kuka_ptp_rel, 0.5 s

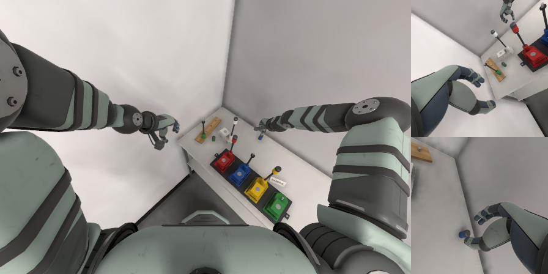R joints 112 33 21 88 17 13 -26, 591 -320 927, -1 0 -100, 99 -16 -1, 37, tips 12 14 104, 20 64 106, 5 64 105, -8 34 56. L joints 165 -16 -12 136 -37 4 -23, 420 129 1132, 0 1 -100, -86 51 1, 41, tips 13 -12 104, 20 -66 105, 6 -66 105, -9 -34 55. Torso joints 835. Base. Head 0 56. Camera 126 -2 1556, 56 0 -83, 0 -100 0

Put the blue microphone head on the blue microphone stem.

R: PTP_REL {A1 -12.19, A2 -0.67, A3 -0.93, A4 -16.95, A5 -10.44, A6 -7.71, A7 -5.65}
R: GRIP(36.9)
L: PTP_REL {A1 0.10, A2 0.06, A3 -0.06, A4 0.19, A5 -0.04, A6 0.06, A7 -0.16}
L: GRIP(41.5)
